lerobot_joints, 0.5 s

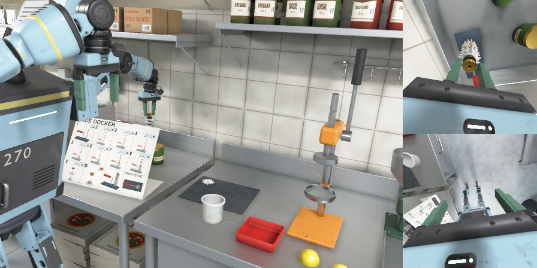R joints 136 13 -79 72 -63 115 -112, 429 -52 491, 0 0 -100, 0 -100 0, 110. L joints 18 120 -99 53 3 67 58, -19 848 212, -2 0 -100, -45 -89 1, 38. Torso joints 492. Base. Camera 1030 -730 684, -40 87 -29, 90 43 5
{"right_j1.pos": 135.9, "right_j2.pos": 12.5, "right_j3.pos": -78.8, "right_j4.pos": 71.6, "right_j5.pos": -63.3, "right_j6.pos": 115.2, "right_j7.pos": -111.6, "right_grip.pos": 100, "left_j1.pos": 17.6, "left_j2.pos": 119.7, "left_j3.pos": -98.5, "left_j4.pos": 52.8, "left_j5.pos": 2.8, "left_j6.pos": 67.0, "left_j7.pos": 57.7, "left_grip.pos": 35, "t1.pos": 491.8, "forward.pos": 0.0, "left.pos": 0.0, "turn_left.pos": 0.0}

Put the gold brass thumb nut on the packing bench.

{"right_j1.pos": 135.9, "right_j2.pos": 12.5, "right_j3.pos": -78.8, "right_j4.pos": 71.5, "right_j5.pos": -63.4, "right_j6.pos": 115.2, "right_j7.pos": -111.6, "right_grip.pos": 100, "left_j1.pos": 29.6, "left_j2.pos": 120.4, "left_j3.pos": -96.2, "left_j4.pos": 52.7, "left_j5.pos": -12.2, "left_j6.pos": 67.5, "left_j7.pos": 4.9, "left_grip.pos": 35, "t1.pos": 491.8, "forward.pos": 0.0, "left.pos": 0.0, "turn_left.pos": 0.0}
